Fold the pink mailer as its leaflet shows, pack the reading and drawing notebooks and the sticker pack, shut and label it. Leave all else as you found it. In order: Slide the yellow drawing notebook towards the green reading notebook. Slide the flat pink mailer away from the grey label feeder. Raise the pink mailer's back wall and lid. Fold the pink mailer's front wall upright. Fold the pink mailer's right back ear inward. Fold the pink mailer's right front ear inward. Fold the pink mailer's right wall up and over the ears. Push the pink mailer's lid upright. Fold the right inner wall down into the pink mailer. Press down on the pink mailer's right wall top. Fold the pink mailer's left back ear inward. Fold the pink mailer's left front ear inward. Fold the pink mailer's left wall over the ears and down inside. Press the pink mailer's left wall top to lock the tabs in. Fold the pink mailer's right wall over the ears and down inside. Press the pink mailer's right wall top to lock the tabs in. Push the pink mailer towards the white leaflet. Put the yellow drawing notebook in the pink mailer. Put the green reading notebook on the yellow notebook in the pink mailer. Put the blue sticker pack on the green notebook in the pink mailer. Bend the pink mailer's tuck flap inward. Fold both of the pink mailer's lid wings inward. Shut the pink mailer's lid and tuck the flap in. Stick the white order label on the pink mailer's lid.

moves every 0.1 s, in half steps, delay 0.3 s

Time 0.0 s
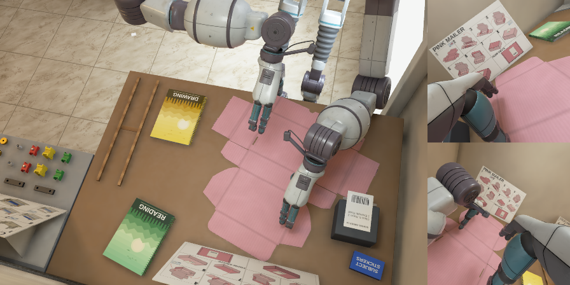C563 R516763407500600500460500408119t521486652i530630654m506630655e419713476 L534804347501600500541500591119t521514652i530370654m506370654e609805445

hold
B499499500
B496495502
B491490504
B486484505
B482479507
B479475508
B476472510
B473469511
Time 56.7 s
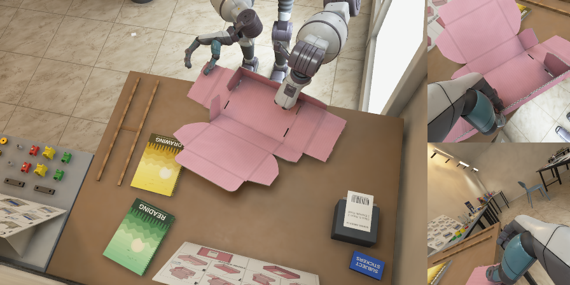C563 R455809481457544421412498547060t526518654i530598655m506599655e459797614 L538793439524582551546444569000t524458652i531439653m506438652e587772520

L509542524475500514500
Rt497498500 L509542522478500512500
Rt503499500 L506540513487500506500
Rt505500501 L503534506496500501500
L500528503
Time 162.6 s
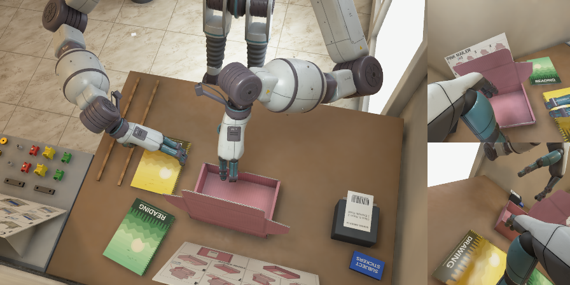C563 R424793386499600494596499472119t521456630i530660630m506660631e349747492 L484758370489597520501479598119t521514651i530370654m505370655e582755425

hold
hold
hold
hold
hold
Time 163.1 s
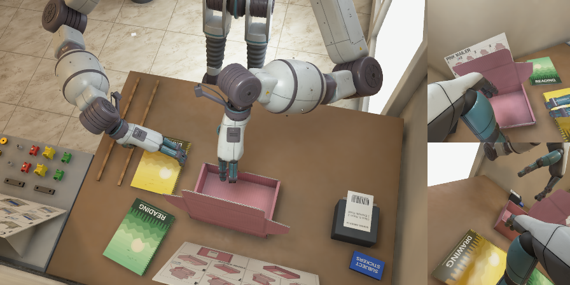C563 R424793386499600495596499472119t521456630i530660630m506660631e349747492 L484758369489597521501479598119t521514651i530370654m505370655e582755425

hold
hold
hold
hold
hold
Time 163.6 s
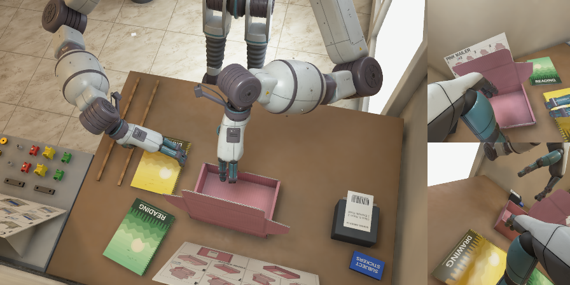C563 R424793386499600495596499472119t521456630i530660630m506660631e349747492 L484758369490597521501479598119t521514651i530370654m505370655e582755425

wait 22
R501522501t500501501i500499501
R503544503t500505503i500496504m500496504
R501554504t500507507i500492507m500492507
R500550503t500510510i500490510m500490510
R501552504t500507507i500499500m500499500
R503550503t500507504i500495503m500498501
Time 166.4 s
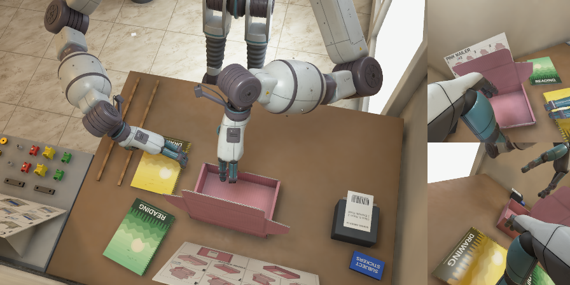C563 R425799386499600495596499472119t521458632i530657633m506658634e350749493 L484758369490597521501479598119t521514651i530370654m505370655e582755425

R503530503t500499500i500498502m500498502
R501512501t500501500m500496504
R501510499t500500501i500497503m500496504
R500522500i500497501m500499500
R500530500t500509505i500492503m500496501
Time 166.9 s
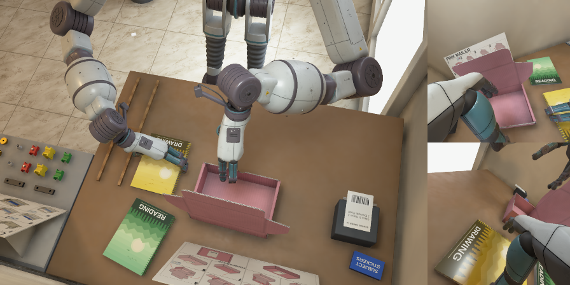C563 R425810387499600495596499472119t521467640i530650640m506651640e352753495 L484758369490597521501479598119t521514651i530370654m505370655e582755425

R500526500t500499499i500500501m500499501
R500516500t500499499i500501500m500500501
Rt500503502i500497502m500498501
Rt500499499i500501499m500500501
Rm500501500
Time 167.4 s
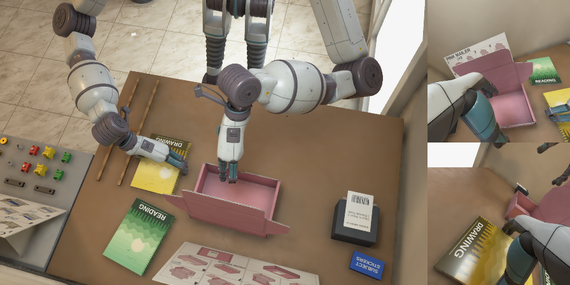C563 R425815387499600495596499472119t521470643i530646643m506647643e353755495 L484758369490597521501479598119t521514651i530370654m505370655e582755425

Rt499497498m500501500
Rt500499499
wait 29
Rt501500500i500501500 L499498501501502501500t500497501i500503501
Rt501504503i500497503m500496503 L493494501507514502500t500490502i500506501m500504500e516472482
Rt501505503i500496504m500495504 L487492504514526503500t500487502i500509501m500507500e530442467
Ri500494504m500495504 L486488505518532502500t500486501i500510500m500510500e526440466
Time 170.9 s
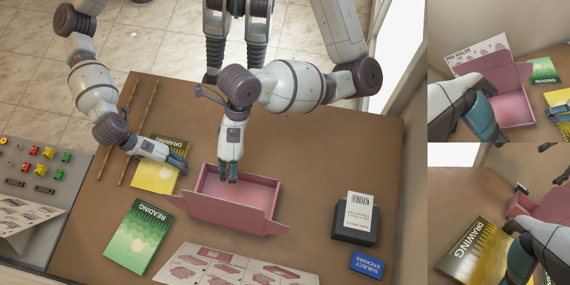C563 R425816387499600495596499472119t521469641i530647642m506648643e354755495 L484758369489597521501479598119t521514651i530370654m505370655e582755425

Rt500500501i500493504m500494504 L484488506520534504500t500489500i500510500m500511500e507462475
Rt500497498i500498501m500496502 L481488506520534507500t500490500i500510500m500511500
Rt500503501i500496502m500497500 L483490505517532506500t500490500i500510500m500511500
Rt500510503i500493502m500496500 L489492502511520503500t500490500i500511500m500511500
Rt500515506i500490504m500494501 Lt500490500i500511500m500511500
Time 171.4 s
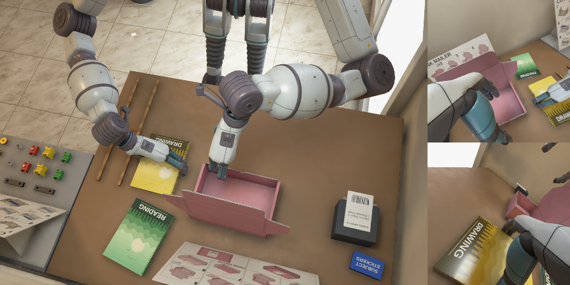C563 R425815387500600494596498472119t522471643i530643646m506644647e354755495 L481755371494593536525466591092t521496654i530385655m505382655e586744419

Lt500491500i500511500m500511500
Rt500514505i500488505m500492503 Lt500491500i500511500m500511500
Lt500492500i500511500m500511500
Lt500492500i500505500m500511500
Lt500498500i500505500m500505500
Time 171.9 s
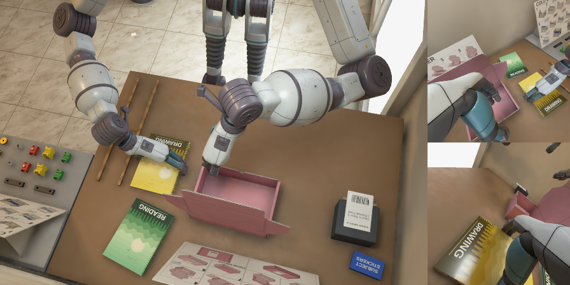C563 R425815387500600494596498472119t521473644i530643646m506644646e354755495 L479754372497590543537461585060t521482654i530402655m506399655e583743416

Lt500497500i500503500m500505500
Lt500500499i500502500m500501500
R500496500 L499498501500506500500i500501500
R500474500 L493494504504518502500t500498500m500501500
R501446499501502499500 L484488506508530503500t500494499i500504499m500502499
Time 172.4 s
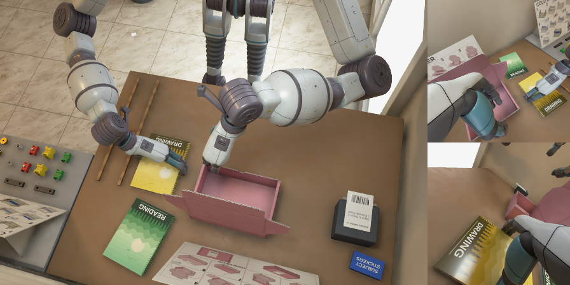C563 R425815387500600494596498472119t522474644i530643646m506644647e354755496 L479754372497590543536461585042t521474654i530412655m506412655e583743417

R499430499506508492500t500513505i499488505m500493502 L483482508505538506500t500501500i500501500m500501500
R499436499511514485500t500506502i500494502m500497501 L484482509500538506500t500500501i500499500
R499448496512518478500t500504501m500497501 L487480509494536505500t500501500i500498500
R500460497514520474500t500489497i501507498m500503501 L487480509490536507500t500499500
R497466497515522472500t500491499i500506500m500500503 L488478508488536508500
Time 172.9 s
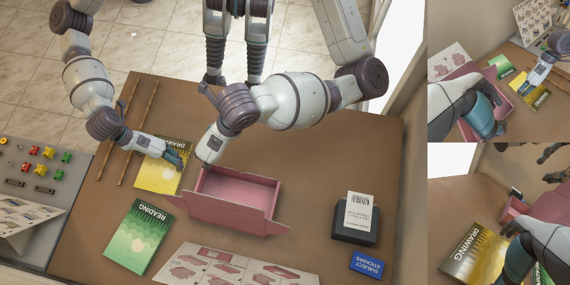C563 R425804387504600497595495468119t522486648i529631651m506636649e351752495 L476751374505589545556460572037t521471653i529414654m506413654e581742414

R497468497515522472500t500496501m500499503e495502515 L490478509485534508500
R499480499509514481500t500502502i500497502m500495503 L494484505488522505500
R500492500503506492500t500505503i500493503m500494502
Rt500505503m500494502
Ri500496502m500495501
